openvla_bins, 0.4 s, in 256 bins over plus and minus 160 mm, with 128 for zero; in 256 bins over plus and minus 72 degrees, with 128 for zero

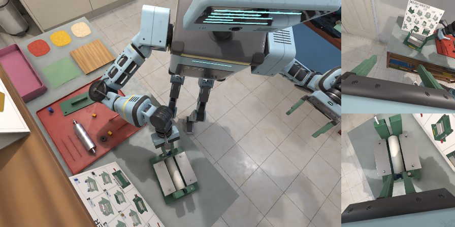R -10 173 812, 12 76 64, -91 34 -23, 26. L 510 38 686, -63 71 31, -67 -70 23, 110. Base. Camera 947, 9 -40 -91

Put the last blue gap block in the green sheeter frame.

110 113 113 129 129 135 60 128 128 128 128 128 128 255 128 128 128
